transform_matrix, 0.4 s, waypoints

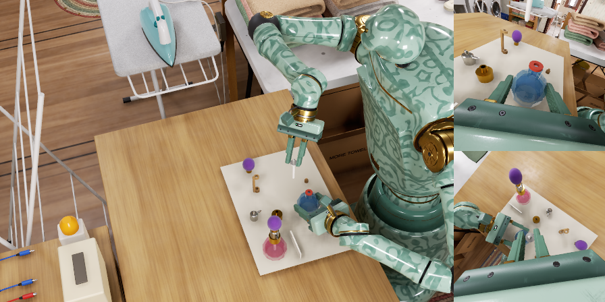R 453 72 205, 32 38 -87, 77 -64 1, 19. L 416 103 37, 24 -90 -37, -97 -26 0, 65. Camera 847 1086 1479, -14 -65 -75, -96 28 -6
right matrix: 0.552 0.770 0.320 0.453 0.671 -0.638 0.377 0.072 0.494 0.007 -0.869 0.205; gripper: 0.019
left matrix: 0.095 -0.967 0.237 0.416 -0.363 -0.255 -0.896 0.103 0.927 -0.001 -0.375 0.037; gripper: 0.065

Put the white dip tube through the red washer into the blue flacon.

right matrix: 0.552 0.769 0.322 0.417 0.667 -0.639 0.383 0.105 0.500 0.004 -0.866 0.179; gripper: 0.017
left matrix: 0.096 -0.967 0.237 0.416 -0.365 -0.255 -0.895 0.104 0.926 -0.001 -0.377 0.037; gripper: 0.055
